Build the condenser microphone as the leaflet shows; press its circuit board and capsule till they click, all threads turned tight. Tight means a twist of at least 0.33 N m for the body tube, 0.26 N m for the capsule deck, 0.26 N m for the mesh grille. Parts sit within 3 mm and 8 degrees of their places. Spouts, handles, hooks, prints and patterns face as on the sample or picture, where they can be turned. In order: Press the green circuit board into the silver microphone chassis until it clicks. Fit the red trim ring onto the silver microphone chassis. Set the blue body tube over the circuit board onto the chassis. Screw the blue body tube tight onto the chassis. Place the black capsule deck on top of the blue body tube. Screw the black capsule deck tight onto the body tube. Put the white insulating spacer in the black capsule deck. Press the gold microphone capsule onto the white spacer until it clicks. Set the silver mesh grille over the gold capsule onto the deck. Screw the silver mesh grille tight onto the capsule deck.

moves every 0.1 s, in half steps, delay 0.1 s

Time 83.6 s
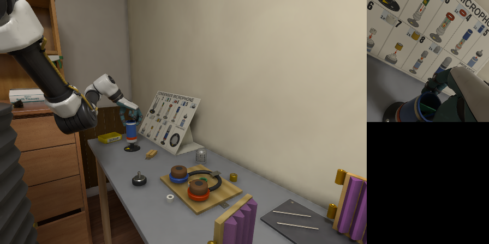C515 R435565489499600501589500546040t513519624i524573626m506575626r490542556l478542551e417534398

R498494492497552498500
R499494490497546501500t511540486i497477493m499476491r500501500
R498494489497536501500t513540486
R498494489496528499500t515541485m498475490
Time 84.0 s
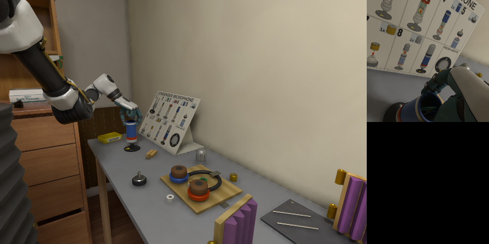C515 R435565490500600501599500512040t509519624i525572626m507576626r490542556l478542551e412529406

hold
R496494488
R496494488498506499500t517541485
hold
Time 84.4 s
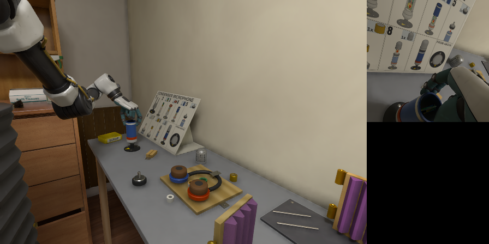C515 R435565490500600501600500498039t508519624i526571626m509576626r490543556l478542551e410527408

hold
R498496489497514501500t516541484
R498496489497528501500
R497496491497542501500
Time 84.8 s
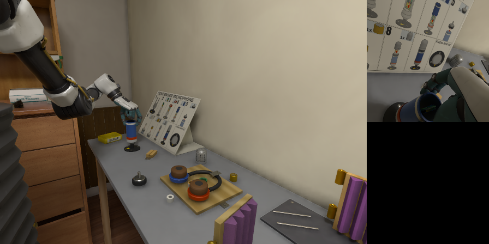C515 R435565490500600501600500495040t511519624i526571626m509576626r490543556l478542551e410526409

R495496489497548501500t516542484
R496494488497548501500
R494496484496544499500t501539485i495481494m496477492
R489494481494534501500t492530487
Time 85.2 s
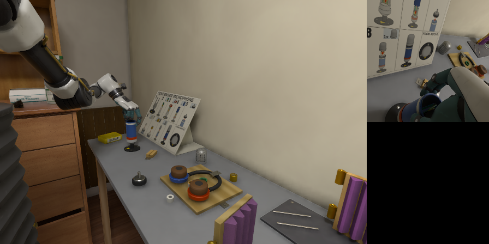C515 R436565491500600502595501468027t529529622i525567625m509575625r490543556l478542551e408519416

R481492478494524501500t488517493
R481492475496514502500
hold
hold
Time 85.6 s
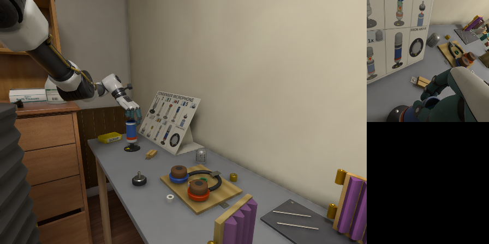C515 R438566491501600502588500453011t531541619i523562624m506572625r490543556l478542551e407514420

R480494477494498501500t493515493i498489496
R480494477494492501500t491507498i499496498m499488496r500499502l500499501
R480494477496478502500t489488504i500508501m500499499r500499504l501499502
R480494477496462502500t488474505i500517501m500508500r500497507l501498507
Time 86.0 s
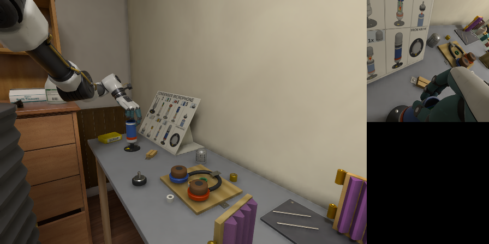C515 R438566491501600501589500454012t532541619i523562624m506572625r490543556l478542551e407514419

R482496481496440502500t485471505i500517501m500509500r500498507l501499505
R488500485497420501500t482474502i500513500m500508500r500499505l500499503
R499500494498406499500t485488500i500507500m500503500l500500502
R503500502498404499500t494499500i500503500m500500501r500500502
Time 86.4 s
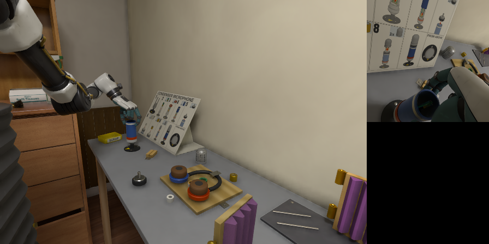C515 R434565488500600501600500492055t520512624i523582625m506581625r490540564l479540557e409526409

R502500504500410500500t499505500i500498500m500499500
R500498500500418500500i500496500l500500501
R498496496500436500500t502503500
R496494495500454500500
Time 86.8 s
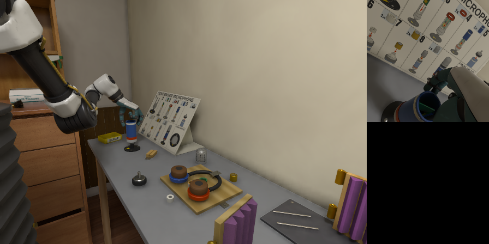C515 R435565489500600500588500547056t514511624i523583625m506581625r490540566l478540558e419535396

R496494495500476500500l501499501
hold
R498498499
R500498500500500500500
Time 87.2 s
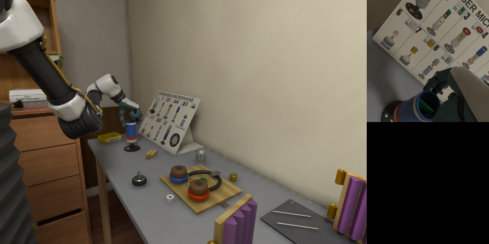C515 R435565488500600500572500570053t515513624i523581625m506581625r490540566l479539559e424536393

hold
hold
Rt500505500i500495500m500495500
hold
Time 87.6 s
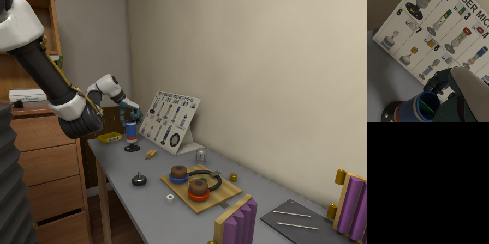C515 R435565488500600500572500570053t515513624i523581625m506581625r490540566l479539560e424536393

Ri500495500m500495500
Rt500504500i500499500m500501500
Rt500499500m500499500
Rt501516497i499492499m500492498r500501498l500501499
Rt503533491i499483497m499483495r500500497l500500497
Rt504544483i498477494m499478492l501500497
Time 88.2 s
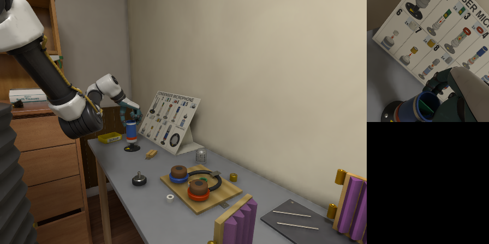C515 R435565488500600500572500570046t515517624i524577625m506578625r490540566l479539560e424536393

Rr500500497l501500497
Rt505544482i497476493m500477492r500500497l501501497
Rr500500497
Rr500500497l500500498
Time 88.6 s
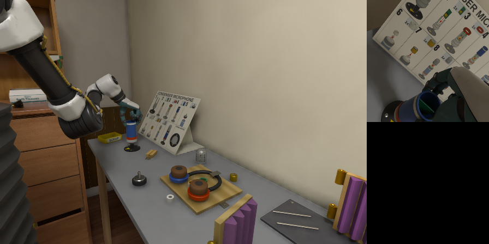C515 R435565488500600500572500570040t515520624i524575625m505576625r490540562l479539556e424536393

Rr500501497l500500498
hold
Rt504544482r500501498l500501498
hold
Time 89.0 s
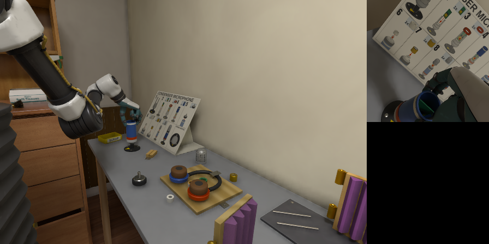C515 R435565488500600500572500570040t515520624i524575625m506575625r490541558l479540553e424536393

R500498500
Rr500501499l500501499
hold
hold
R501498498500510500500r499501499
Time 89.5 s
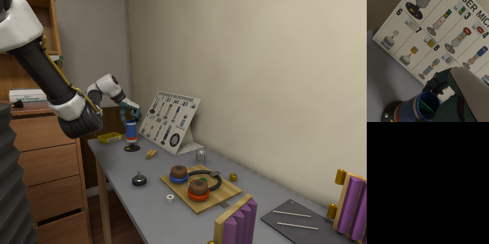C515 R435565488500600500572500570040t515520624i524575625m506575625r490542557l478541551e424536393

R501498498500524500500
R500498500501540498500
R501498498501552498500
R502498497501556498500t510544482r500501499
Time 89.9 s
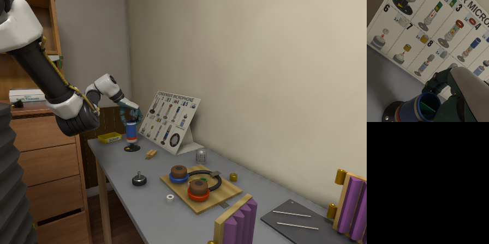C515 R435565489500600500583500555040t509520624i525573625m507576625r490542556l478542551e421535395

R502496494500554500500t515544482i496478494
R503496492498548499500t519544482m498476491
R504496491498542499500t523544482m498475491
R502496489498534499500t525544482
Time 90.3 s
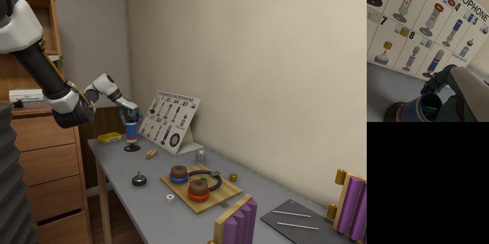C515 R435566489500600500597500526038t501521622i525572625m507576625r490543556l478542551e414532402

R499496494500526500500t525545481i496478493
R498496499
R497496501500508500500t526545480i495476493m498479492
Rm499482493
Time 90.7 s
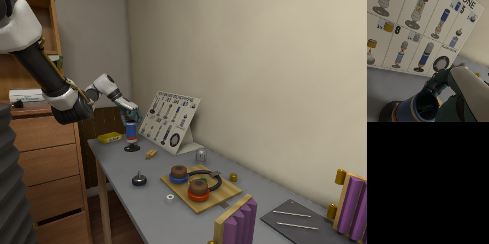C515 R436565488500600499599500512036t506521623i525573625m506571624r490543556l478542551e412530405

hold
hold
R496496509502498501500t513524494i497487497m500492497
R496496509502492501500t499500500i500499500m500499500
R496496509502478501500t500498500i500502500m500502500
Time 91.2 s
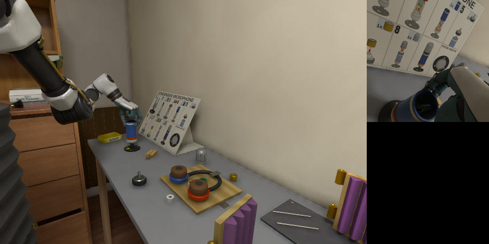C515 R436565487500600499599500514037t507521623i524575625m505571624r490543556l478542551e412530405

R496496507502460501500t501496500i501504500m500504500
R495496504502436501500t504490500i500510500m500509500r500499502l500499501
R496496499500424500500t508491501i500508500m501510500r500497503l501497503
R498496496501432498500t508495501i499502500m502509501r500498506l501498505
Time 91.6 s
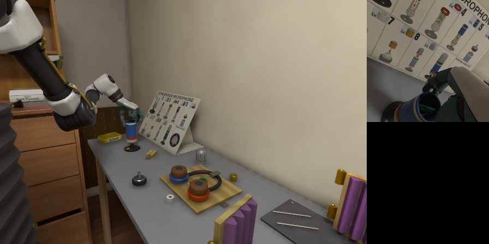C515 R435566489500600500589500545052t508513623i524582626m505578625r490542557l478541551e417533400

R499496497501450498500t505501501i499497500m501501501r500499504
R499496497500474500500l500500502
Rt501503500r500500502l500500502
R497496498502498501500r500500502
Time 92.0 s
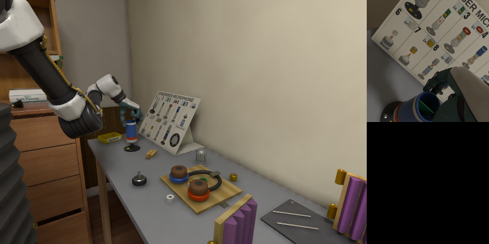C515 R435565489500600500572500570055t514512624i523581626m506582626r490541561l478539556e424536393

Rr500500502
Rr500500502l501500502
Rr500500502
Rt500505500i500495500m500495500r500500502l500500502
Rl500500501
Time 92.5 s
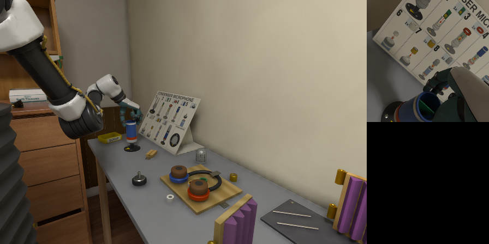C515 R435565489500600500571500570053t515513624i523580626m506581626r490541565l479539559e425536393

Ri500495500m500495500
Rt500499500i500494500m500495500
Rt501507499i500496499m500496499
Rt502525494i499488497m500488496r500500498l500500498
Rt504541487i498481495m500481493r500500497l501500497
Rt505545483i498478494m500479492
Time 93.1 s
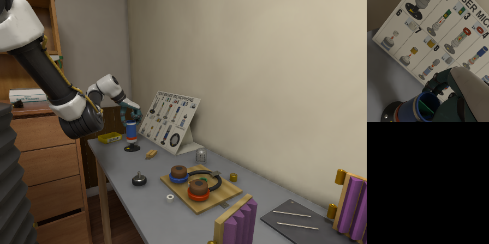C515 R435565489500600500572500570042t515517624i524574625m506575625r490541565l478539559e425536393

Rt505545482i497476493m500478491r500500497l501501497
Rm499477491r500500497
Rl501501498
Rr500500497l500500498
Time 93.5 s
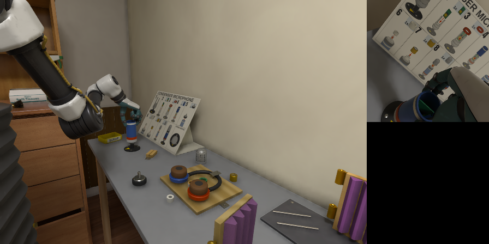C515 R435565489500600500572500570040t515519624i524574625m506575625r490541561l479540555e425536393

hold
R499496497500502500500i498475493r500501497l500500498
R499496497500512500500
R499496497500524500500
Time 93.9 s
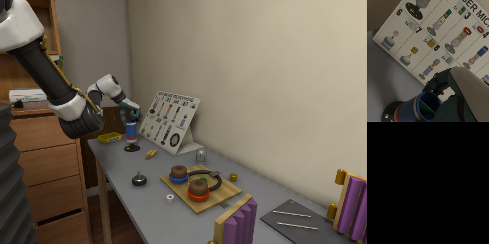C515 R435565489500600500572500569040t515519624i524574625m505574625r490541558l479540553e425536393

R499496497501540498500m501477492r500501499l500501499
R499496497501552498500
R499496497498556499500
R501496496498552499500t514544482i495477493m498476491r499501499l500501499
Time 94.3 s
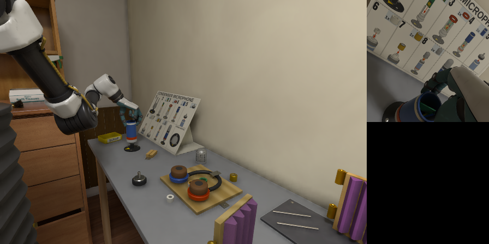C515 R435566489500600501589500547039t506520623i526572625m507576625r490542557l478541552e419535397

R502496494500546500500t518544482m498475490
R501494491500540500500t522544482
R502494489498534499500t526544482m498474490
R500494493499526502500
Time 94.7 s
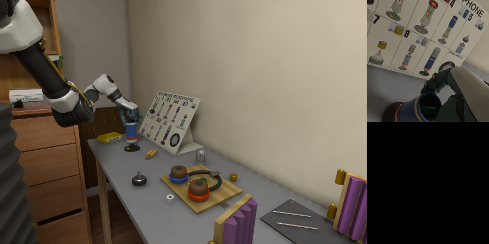C515 R435566489501600500598499520037t502521622i526572625m508574625r490543556l478542551e414531403

R497494498499516502500t525545481i495476492m498478491
Rt526545480
Rm499482493
hold
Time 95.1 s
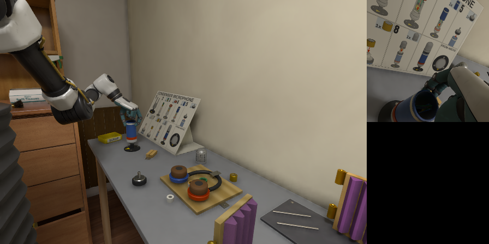C515 R436566487500600499599500512036t507521623i525573625m506570624r490543556l478542551e412530405

Ri495473491
R496496509503500499500t513524494i497486497m500491497
R496496509503496499500t500499500i500499500m501500500
R494496508502484501500t500498500i501502500m501502500
R494496508501468503500t501496500i501504500m501504500
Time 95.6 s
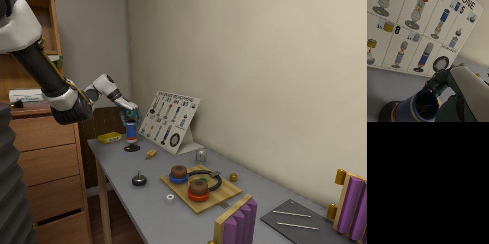C515 R436566487501600500599499513037t506520623i525574625m505570624r490543556l478542551e412530405

R496496507502448501500t504490500i500509500m501510500r500499502l500499501
R497496501500428500500t508491501i499509500m501510500r501497503l501497503
R498496496500426500500t509494501i498503500m501509500r500498506l500499504
R499494494500440500500t505500501i499498500m500501501r500499504l501499503
